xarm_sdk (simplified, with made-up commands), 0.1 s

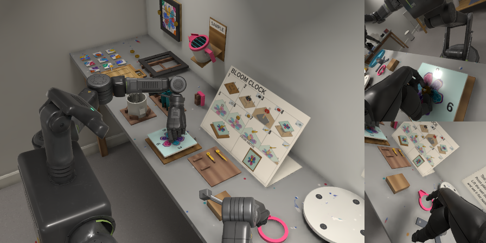R 436 -267 133, 0 0 -100, 91 42 0, 61, tips 15 -5 125, 15 99 125, 6 43 74, -10 41 65, -21 39 59. L 500 260 37, 0 0 -100, 56 83 0, 9, tips 17 -30 107, 18 -63 108, 7 -45 62, -10 -42 56, -22 -42 51. Base. Camera -8 -670 979, 40 67 -63, 86 -51 0
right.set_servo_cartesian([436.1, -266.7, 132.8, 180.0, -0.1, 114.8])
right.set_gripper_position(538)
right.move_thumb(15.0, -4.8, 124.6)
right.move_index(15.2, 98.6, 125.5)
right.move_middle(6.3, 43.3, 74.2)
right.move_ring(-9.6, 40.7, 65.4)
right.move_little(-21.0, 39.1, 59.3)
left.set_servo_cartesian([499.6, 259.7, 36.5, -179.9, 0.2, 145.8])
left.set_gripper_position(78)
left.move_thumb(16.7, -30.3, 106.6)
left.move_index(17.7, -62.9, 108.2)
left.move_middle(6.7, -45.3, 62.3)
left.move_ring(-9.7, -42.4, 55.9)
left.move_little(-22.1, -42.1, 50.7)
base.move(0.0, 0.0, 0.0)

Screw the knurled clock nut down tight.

right.set_servo_cartesian([435.8, -266.5, 132.8, 180.0, -0.1, 114.8])
right.set_gripper_position(541)
right.move_thumb(14.7, -5.6, 124.2)
right.move_index(15.2, 98.2, 124.9)
right.move_middle(6.3, 43.3, 74.3)
right.move_ring(-9.7, 40.7, 64.8)
right.move_little(-20.7, 39.1, 59.3)
left.set_servo_cartesian([497.3, 260.0, 35.6, -179.9, 0.2, 146.8])
left.set_gripper_position(94)
left.move_thumb(16.7, -28.3, 106.6)
left.move_index(17.7, -63.8, 108.2)
left.move_middle(6.7, -45.0, 62.5)
left.move_ring(-9.8, -42.6, 55.7)
left.move_little(-21.8, -42.1, 50.6)
base.move(0.0, 0.1, 0.0)
